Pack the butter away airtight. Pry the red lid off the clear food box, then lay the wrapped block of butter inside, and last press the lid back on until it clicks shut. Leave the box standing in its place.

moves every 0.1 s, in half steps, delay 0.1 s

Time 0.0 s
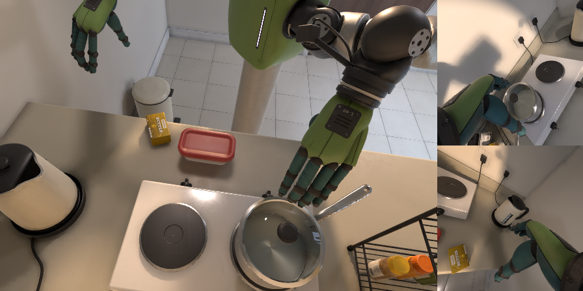C556 R444608386500600500447500415096t515488623i521606624m504606625r487607622l472604602e431594481 L545597307500600500553500584096t515512623i521394624m504394625r487393622l472396602e638569351

hold
Lt500501499i500498499
Lt500508497i500491496m500495498r500498499
Lt499515492i500484491m500490494r500492495l499495497
Lt500520487i500479485m500481487r500485490l499489492
Lt499516487i500483488m500482486r500483488l498483485
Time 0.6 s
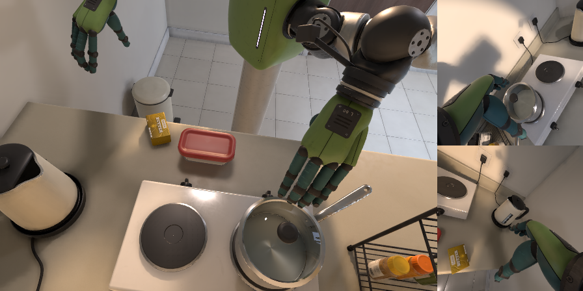C556 R444608386500600500447500415096t515488623i521606624m504606625r487607622l472604602e431594481 L545597307500600500554500584096t515519620i521388622m504389623r487390620l472395602e638569351

Lt499510491i500490490
Lt500506494i500495494m500493494r500492494
Lm500497498r500494495l500496495
Ll499496495
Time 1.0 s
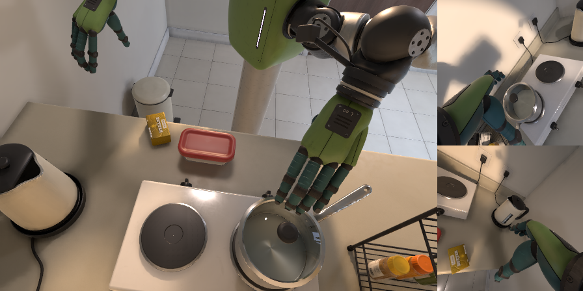C556 R444608386500600500447500415096t515488623i521606624m504606625r487607622l472604602e431594481 L545597307500600500554500584096t514536607i521371608m504371609r487373608l470379589e638569351

Rm500498500
Ri498500500m500481499r500489501l500498501
Ri496500500m500456485r500458494l502476507
Ri495500500m502445462r502437467l506446496
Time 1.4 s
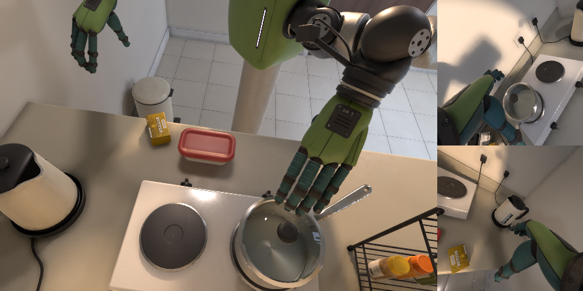C556 R444608386500600500447500415096t515488623i521606624m504601625r487604622l472604603e431594481 L545597307500600500554500584096t515537606i521370607m504370608r487369604l470377586e638569351

Rm502459456r503450448l507439468
Ri498500500m502483469r502477457l505462455
Rl501489465
Rm500499494l500500486
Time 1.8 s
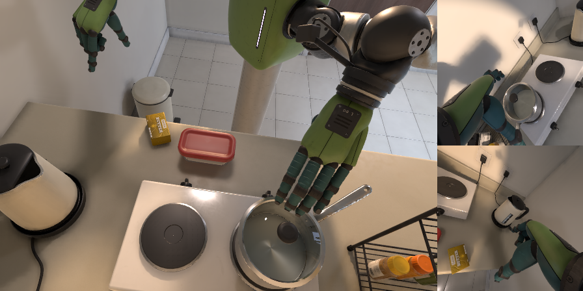C556 R444608386500600500447500415071t515488623i516604624m506544581r490540575l479538577e431594481 L545597307500600500554500584096t515537606i521370607m504370608r487369604l470377585e638569351

Rm500500496r500500498l500502495 Li500500501m500501501r500501501l500499499
R509510495498496494500m500500497r500500498l500501497 L490508509501498502500t500498501i500501501
R520524485495490485500r500500498 L476522524501494504500t500495504i500503502m500502501r500503503l500501501
R529536480495486477500r500500498l501500499 L462536538500488506500t500499501i500502501m500501500
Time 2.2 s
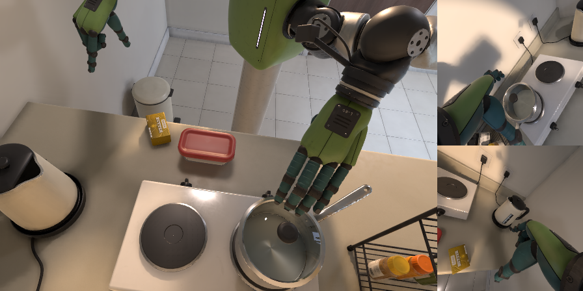C556 R445609385501600499448500415072t515488623i515605624m506544575r490539569l478539561e431595481 L544598308499600500553500585096t515536606i521370607m504370609r487370605l470376585e638569351

R534540476493484473500l501500499 L452548547500486506500t500495504i500504503m500502501r500504503l501502503
R536542476493482471500 L446552553501484508500t500500501i500501502m500502503
R534542474493482471500r500501499 L444552554501484510500t500497502i500501501m500501501r500504503l501503503
R534542474493482471500 L442554556503484510500t500489507i500506503m500504502
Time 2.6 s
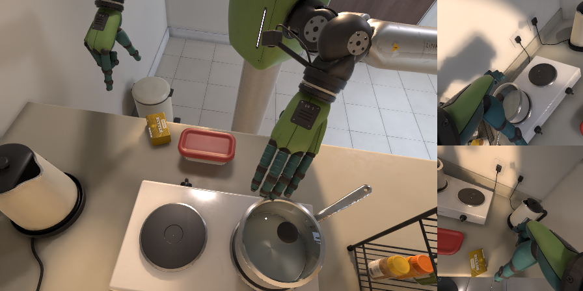C556 R453617380521598496459505409072t515488623i515605624m506544575r490539568l479539560e431605479 L534607318494600500544503590096t515532610i521374610m504372610r487374608l470378588e634568347

R534540476491482471500r500501499 L444554556502484508500t500497503i500504504m500505504r500502502l500501501e440458477
R534542476491482471500 L444552556501484508500t500499502i500503503r500502502l500500501e426438484
R534542476493484471500 L442552556501484510500t500502500i500502503m500504504r500503502e412434486
R534542474493484471500 L442554556501484510500t500499500i500504503m500504503r500504503l500501501
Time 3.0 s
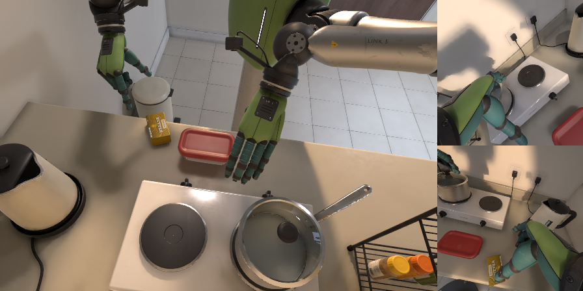C556 R461626374542591495474506404072t515488623i515605624m506544575r490540567l479539560e434617477 L522619331488599499532504594096t515527614i521378614m504377614r487377611l471382592e620559342

R536544474493482471500 L442556556501484510500t500498501l500502502
R536546474493482471500 L444558554503486510500t500496502i500504502m500503502r500503502l500503503
R540552473493482471500 L447560551503486510500t500494503i500505503m500502501r500503502l500503503e372488480
R540560473491484473500 L453562549502488508500t500499501i500502502m500502502e383528464
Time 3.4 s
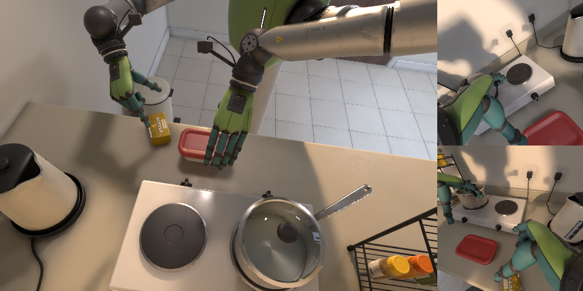C556 R470635369562579497489506401072t515488623i515605624m506544575r490540567l479539560e439629473 L509631343482598498521505598096t515525615i521382617m504381617r488381614l472384594e594546340

R541570472492486475500 L461564550502492506500t500498501i500501500m500501500e394558456
R540574473495488478500 L472564545501494504500t500492503i500505502m500504501e407570460
R536574476497492484500 L480564542501496504500t500501500i501500500m500501501e417564472
R526564483498496492500 L486556536t500499500i500501500m500500501e429544487
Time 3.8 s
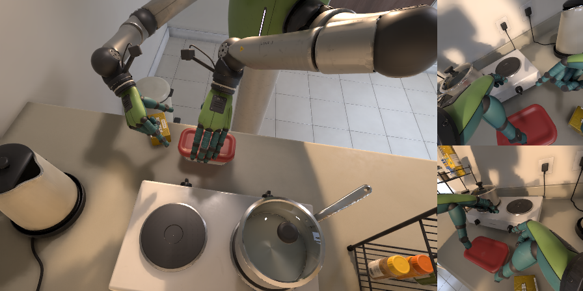C556 R479649363575566502501501400072t515488623i515605624m506544575r490540567l479539560e447641467 L500645354478598498514505599096t515520618i521386618m504384619r488383615l472386595e570556332

R518548490 L492544528t500504498i500497499
R511530494 L497530516t500502499
R505516496500500500500 L500514506
L501504502
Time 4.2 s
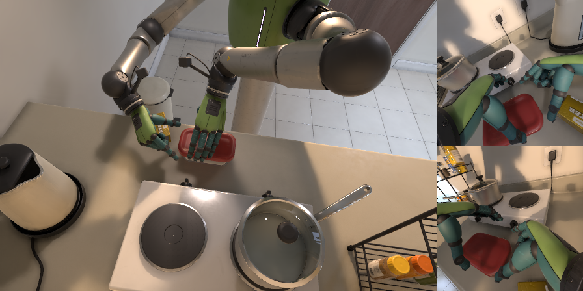C556 R483660360578563503503500400072t515488623i515606624m506544575r490540567l479539560e452647465 L498655360477597498513505599096t515521617i521384618m504384619r488383616l472386595e557563331

hold
hold
L507520510e489526491
R500500500 L514538519500498500500t500498501i500503501m500502501r500502502l500502502e478550484
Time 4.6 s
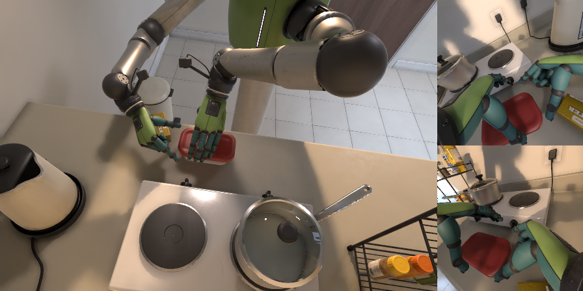C556 R483661360578563503503500400072t515488623i515606624m506544575r490540567l479539560e452647465 L498655360477597498513505599096t515522617i521384618m504384619r488383616l472386595e556563331

L514540517t500496502i500504502e475546489
L509534510t500499501i500503502r500502501e478530497
L506530504t500498501i500499500r500504502l500503502
L503526501t500488504i500506502m500504501
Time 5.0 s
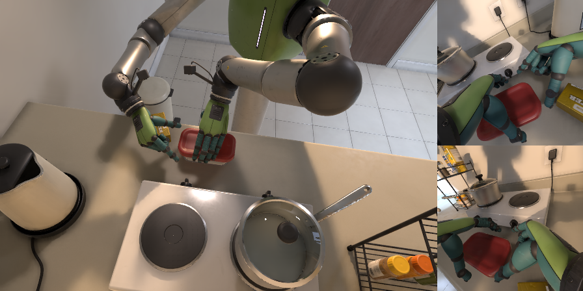C556 R483661360578563503503500400072t515488623i515605624m506544575r490540567l479539560e452647465 L501663363477597498512505599096t515520619i521387620m504386620r488385617l472388597e551572329

L501516502t501500500i500502501m500502501r500502501l500501501
L501506502t500499500i500503501
Lt500489502i500507502m500503501
Lt499500500i500499500m500499500l500501500
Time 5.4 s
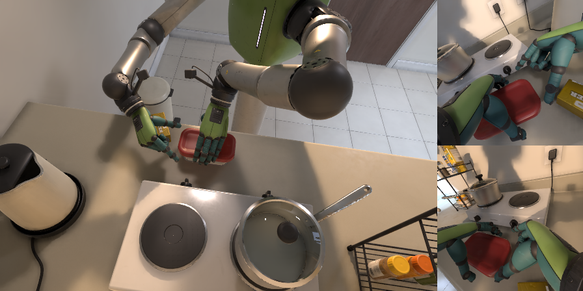C556 R483661360578563503503500400072t515488623i515606624m506544575r490540567l479539560e452647465 L501667364477597498512505599096t515516620i521390621m504388621r488388619l472390598e549574329

Lt500492502i500503501m500502500r500504502l500504503
Lt500505500i500498500m500502502r500504503l500508505
Lt501498503i500505503m500509504r500509503l501509506
Lt500496502i500507503m500509503r500512501l501509505
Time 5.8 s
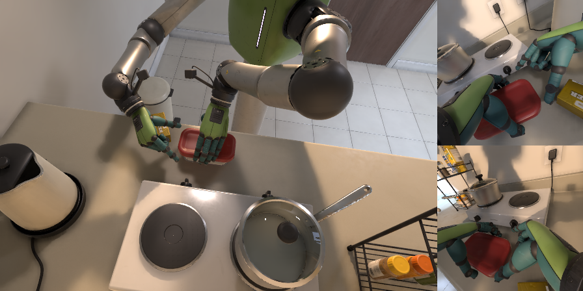C556 R483661360578563503503500400072t515488623i515606624m506544575r490540567l479539560e452647465 L501667364477597498512505599096t515511622i521392622m504390623r488391621l472396602e549574329

Lt500491502i500510503m500510502r500512500l500497498
Lt500501499i500501500m500511500r500512500
Lt500492503i500503501m500501500r500501500l500499500
Lt499474507i500512503m500503501r500504501l500502501
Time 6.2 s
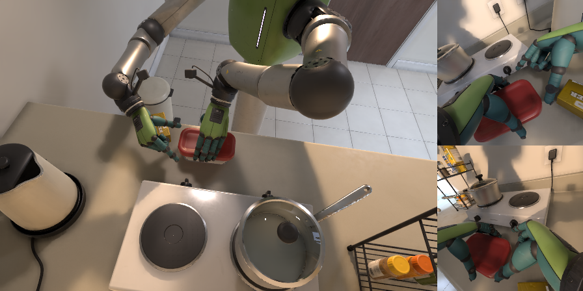C556 R483661360578563502503500400072t515488623i515605624m506544575r490540567l479539560e452647465 L501667364477597498512505599096t516516621i521397625m504400625r487401621l472397603e549574329

Lt499456506i500521503m500507501r500505501
Lt499449502i499527503m500513500r501508501l500498499
L499502496i499528503m501514500
L498502488500496500500r501509501
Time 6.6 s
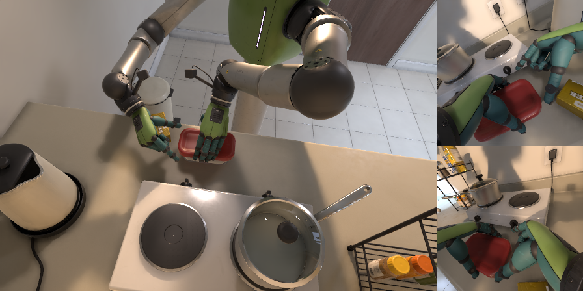C556 R483661360578563502503500400072t515488623i515605624m506544575r490540567l479539560e452647465 L501667364477597498512505599095t517508624i521398625m504399625r487399621l472398604e549574329

R499504498 L500502479500492500500i500529503m501515500l500501501
R496520495500506500500 L499500477499492498500t498454500
R497536490500510500500 L499500477499492498500
R504546494 L500500485
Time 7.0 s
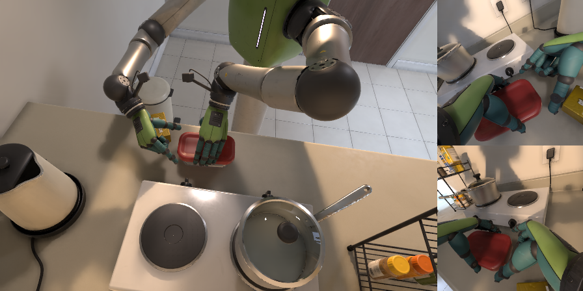C556 R483664359578563500500500400072t515488623i515606624m506544575r490540567l479539560e452648466 L501666360478597497507505600094t516507625i521398625m504399625r487399621l472398603e552574328

R516548497500502500500 Lt498455500r501510501l500499499
R519540500t500505502i500495502m500500499r500500499l500500499 L500500500
R519532500t500502501i500498501l500499500
R523524499t500505501i500495501e506508504 Ll499497499
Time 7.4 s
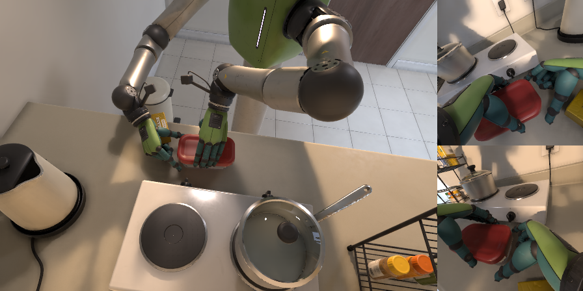C556 R485672358578563499498500400070t515489623i515604624m506544574r490540566l479539559e456653466 L501667358477597497506505600094t516507624i521398625m504399625r487399621l472398603e553574328

R523518499t500502500i500499500l500500501
R518512498t500507502i500495502l500501500
R518510498t500502500i500502499m500500501 Ll500501501
R516504499t500504501i500499500
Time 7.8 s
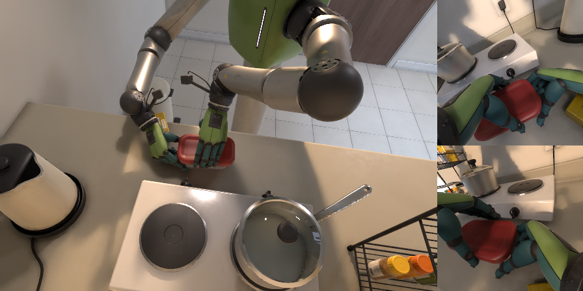C556 R490677358578563499498500400060t515495625i516597626m506544574r490540566l478539560e457654467 L501667358477597497506505600094t516507624i521398625m504399625r487399621l472395602e553574328

R513502500t500517502i500483502m500500498r500500498l501500498
R506500500t499500500i499500500m501500500r500500501l500499500 Lt498456501i499529503l500502501
R504500501t500508501i500491501m500500499r500500499l500500499
Rt500512501i500488501m500500497r500500497l500500497 Ll500503501
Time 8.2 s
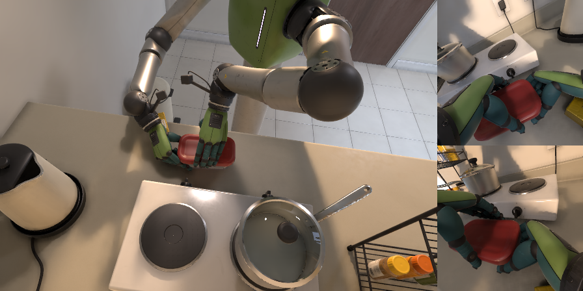C556 R492677358578563499498500400052t515501626i515592627m507544573r490540565l479539559e458655467 L501666358478597497506505600094t515508624i521398625m504399625r487399621l472398604e553574328

Rt501519501i501480501m500500497r500500497l501501497 Ll500503502
R502500499t501533498i502469497m500500497r500500497
Rt502539496i503463495m500500497r500500497l501501498
Rt502540496m500500497l500500498 Lt500454501l499501500
Rt503540495i503464494m500500497r500500497l500500498
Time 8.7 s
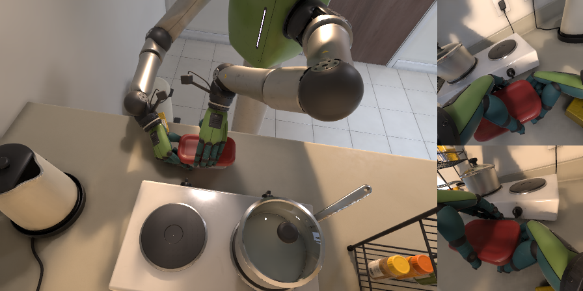C556 R492677358578563499498500400047t515504626i515587628m506544569r490540561l479540555e458655467 L501666358478597497506505600094t514509624i521399625m504400625r487400621l472400604e553574328

Rm500500497r500501497l500500498 Lt500455501r501510501l499496498
Ri503463494m500500497l500501498 Ll500495497
L500500500501500502500
Rm500501498r500501499l500501498 L500498500499500504500l501502501
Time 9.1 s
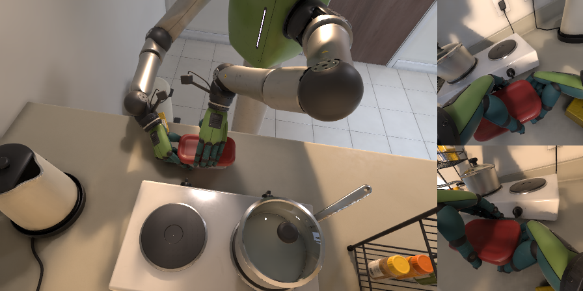C556 R492677358578563499498500400046t515504626i514587627m506544565r490541558l478541553e458655467 L501666358478597496506505600094t514508624i521399625m504400625r487400621l471396602e553574328

R500502500 L500494500499500504500t501456501l500503502
R500504500 L501492502500500506500l500503502
Rm500500499r499501499 L501490502500500506500
L502488499500500506500
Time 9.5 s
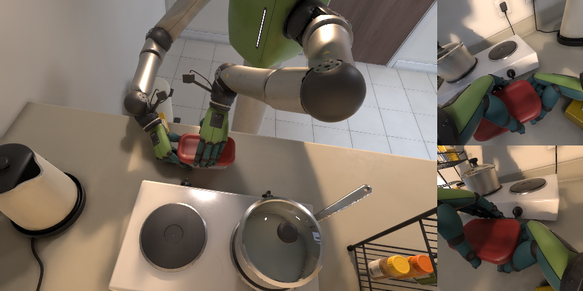C556 R492677358578563499498500400047t515504626i514587627m506545563r490542557l478541551e458655467 L501665359474596496505505600094t515508624i521399625m504400625r487400621l473399604e554574328

L500486500
L500484500501500502500
R500502500500502500500 L500482500
L500478500
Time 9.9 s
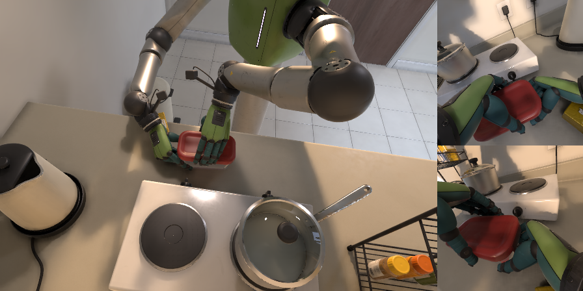C556 R492677358578563499498500400047t515504626i514587627m506545563r490542556l478542551e458655467 L501663358471596496505505600094t515508624i521399625m504400625r487400621l473399604e556573327

Rt501530498i503472497 L498474501501500496500
R500500500t500510500i501490500 L498476501
Rt500499500i499500500 L499480498499500496500
Rt500499500i499501500 L502490499499498496500
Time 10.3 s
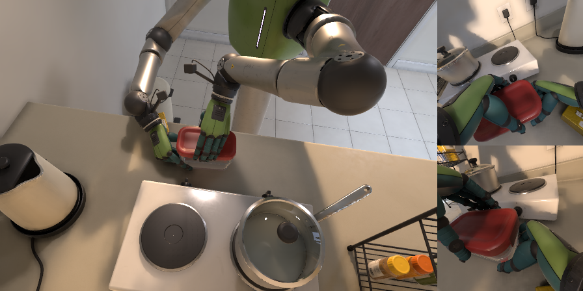C556 R492677358578563498498500400047t515504626i515588627m506545563r489542556l478542551e458655467 L501657359472596497506505600094t516508624i521399625m504400625r487400621l473399604e559569328

Rt500498501i500501501
Rt500499501i500501501
Rt500494499i500506499m500500502r500499501l500499501
Rt500490497i501512497m500499506r501497503
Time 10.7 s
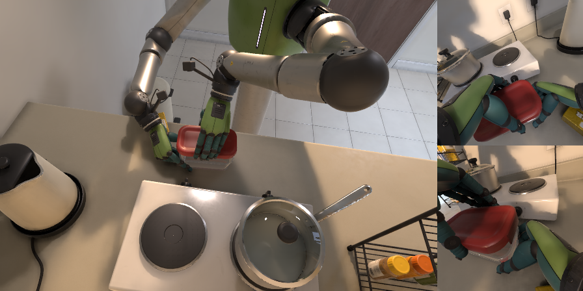C556 R492677358578563498498500400053t515500626i514591627m506545563r489542556l478542551e458655467 L501656359474596496505505600094t516508624i521399625m504400625r487400621l473399604e559568329

Rt500489497i501514496r500499506l500499504 Lt499457501r502511502l499501500
Ri501511497m500500506r500499505
Rm500500506l501499506 Lr501510502l499497499
Rr500500502 Lr501509501l500495497
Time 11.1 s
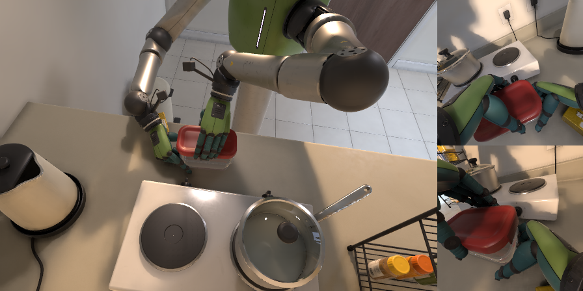C556 R492677358578563498498500400067t515491624i515601625m506544568r490540561l478540553e458655467 L501656359474596496505505600094t516508624i521399625m504400625r488400622l472400604e559568328

Rr500500502l501499504
Rr500500502
Rr500500502 L500492487
Rr500500502 L499476465
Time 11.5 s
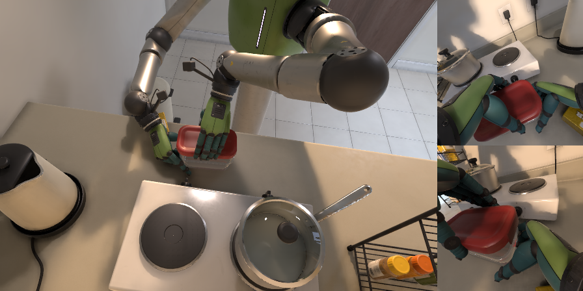C556 R492677358578563498498500400071t515488623i515605624m506544574r490540564l479539559e458655467 L501656359474596496505505600094t516508624i521399625m504400625r488400622l472395601e559568328

L500460441
L496450422500498500500
R492494501 L491450413501494497500t498458501r501509501
R477484501 L484458411501492497500
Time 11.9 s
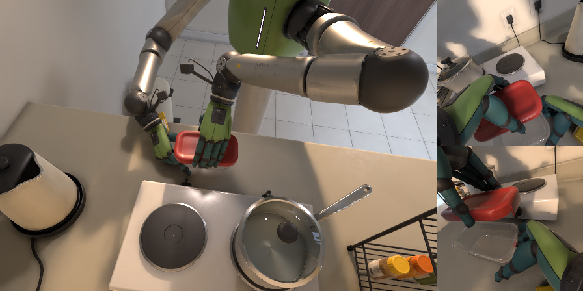C556 R492677358578563498498500400071t515488623i515605624m506544574r490540566l479539559e458655467 L501650349474596496505505600094t516508624i521399625m504400625r488400622l472395601e574566327

R467474502 L479464414499490498500
R466466500499498504500 L474470414499490496500
R471452501499496509500 L475476422499490496500
R476434504497496516500 L480482439499490498500
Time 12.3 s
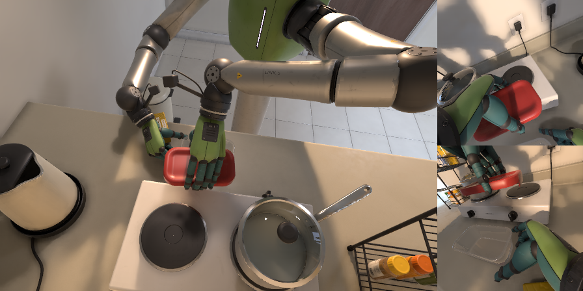C556 R487672358577564498498500400071t515488623i515605624m506544574r490540566l479539559e455652467 L496640327477597495498504600094t515508624i521399625m504400625r488400622l472395601e582565327

R478434511497494524500 L486488464
R481446519497492528500 L493494485498498501500
R483466524495490531500 Lt500458502i498527502
R484480528494490533500
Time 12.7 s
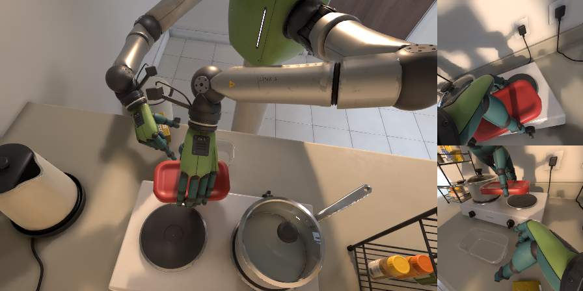C556 R481659360566576500503498400071t515488623i515605624m506544574r490540566l479539559e449644467 L493637318478597494494505600094t515508624i521399625m504400625r488400622l472395601e581564328

R487490531494490533500e471470522 L500500500
R488494533496490533500
R487496531496490533500
R487500531494490533500
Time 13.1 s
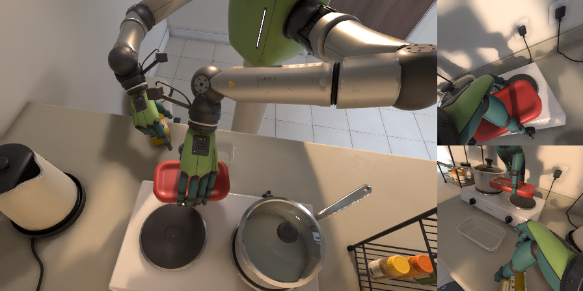C556 R477657367544590501511495401071t515488623i515605624m506544574r490540566l479539559e443637472 L493637318478597494493505600094t515509624i520400625m504401626r488401622l472395601e580564328

R487502531494490533500
R487504531496490533500
R489506531496490533500
R490508533494490533500
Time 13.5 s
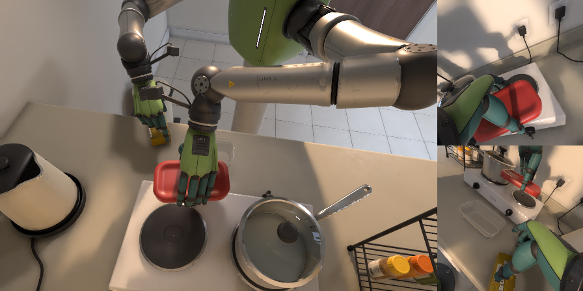C556 R474657374520598499519496402071t515488623i515605624m506544574r490540566l479539559e439633477 L493637318478597494493505600094t515509624i520400625m504401626r488401622l472395601e580564328

R488508533494492533500
R488510533496492533500
R488512529497490530500 Lt501458502m500512500
R490512526496492527500
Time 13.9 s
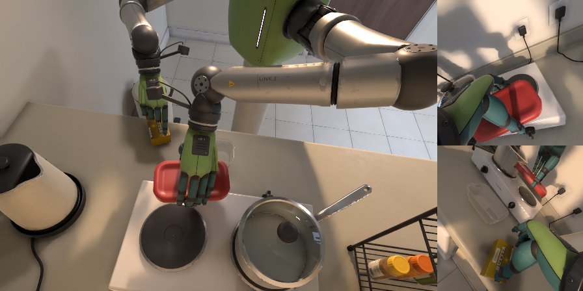C556 R470660381494600496527498404071t515488623i515605624m506544574r490540566l479539559e436631483 L493637318478597494493505600094t515509624i520400625m504401626r488401622l472395601e581564328

R493508519496494520500
hold
hold
hold
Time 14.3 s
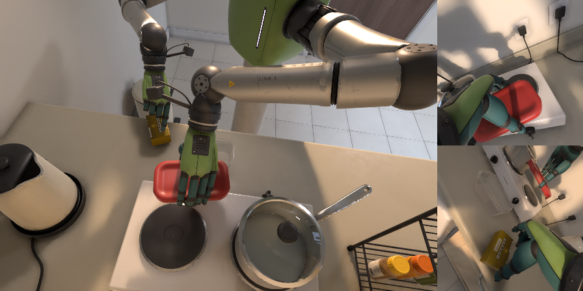C556 R468661385480598493531500405071t515488623i515605624m506544574r490540566l479539559e435630487 L493637318478597494493505600094t515509624i520400625m504401626r488401622l472395601e580564328

hold
Rt500499499i500502499m500500501
Rt500493497i501509496m499504513r500500506l500500501
Rt499485492i503516491m498527535r499508526l501500515
Rt499480487i505522486m498564537r495545547l497520540
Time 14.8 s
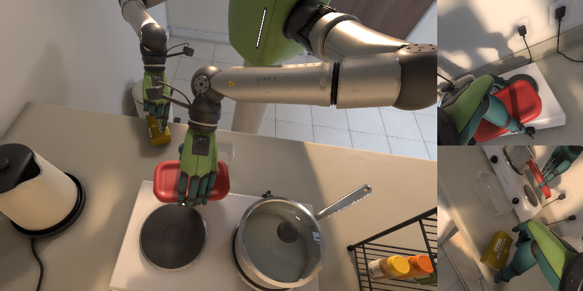C556 R468661385480598493531500405077t515484621i516608623m506545582r490540570l479539560e435630487 L493637318478597493493505600094t515509624i520400625m504401626r488401622l472395601e580564328

Rt500482486i505519485m499578519r493578535l492562539
Rt500491491i503511489m500555500r496575512l489583508
Rt500496495m500524494r503544494l494561487
Rm500510496r504517493l499526483
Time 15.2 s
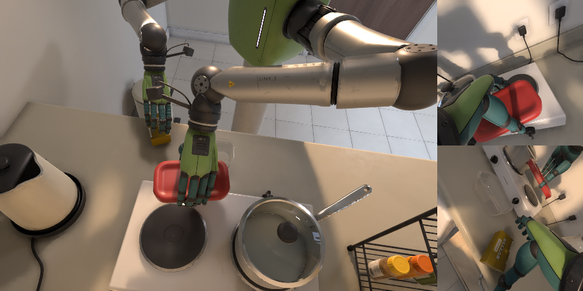C556 R468661385480598493531500405096t515465607i521629608m504623611r484617611l470609598e435630487 L493637318478597493493505600094t515509624i520400625m504401626r488401622l472395601e580564328

Rr503510495l501508492
R499506498t500501501i500499500m500503499r502503499l501502498
R498514494t500505504i500497502m500498501
R498518492t500502502i500498502m500498502
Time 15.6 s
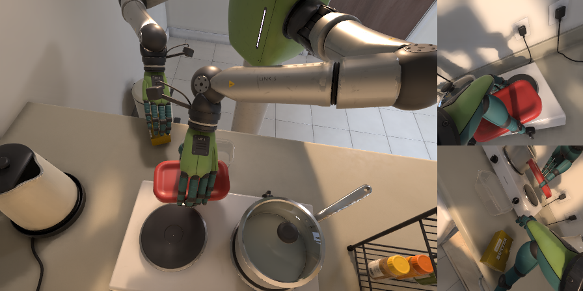C556 R468662385480598493531500405096t515464606i521630607m504630609r487629606l470623586e436630487 L493637318478597493493505600094t515509624i520400625m504401626r488401622l472395601e580564328

R497520490t500503504i500496504m500496504r500496504l501497503
R498520492t500502503i500491507m500496504r500495504l501497503
R498522494t500503503i500495504m500495504r500495504l501497503
R499524496t500508505i500495504m500495504r500495504l501494506
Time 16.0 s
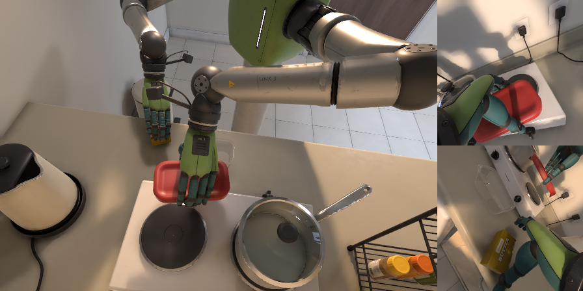C556 R467666383480598493531500405096t515469611i521622613m504625613r488624611l471619590e436633486 L493637318478597493493505600094t515509624i520400625m504401626r488401622l472395601e580564328

R499526496t500509506i500497503m500495504r500495504l501498502
R499526498t500509506i500491507m500491507r500495504l500494505
R500526500t500506504i500495504m500495504r500494504
R501520502t500504503i500494504m500494504r500495503
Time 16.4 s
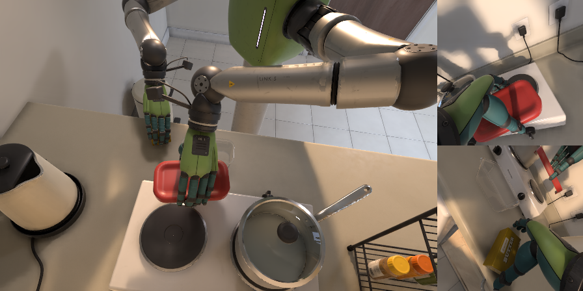C556 R467672382480598493531500405096t515478618i521616619m504617620r488618616l472614595e438635486 L493637318478597493493505600094t515509624i520400625m504401626r488401622l472395601e580564328

R500510500t500504501i500494502m500497500r500496502l500497503
Rt501512503i500487504m500493502
Rt500497498i500499500m500499501 Lt499458502i500527502m501513500r500508501
Rt500499499i500501500m500501500
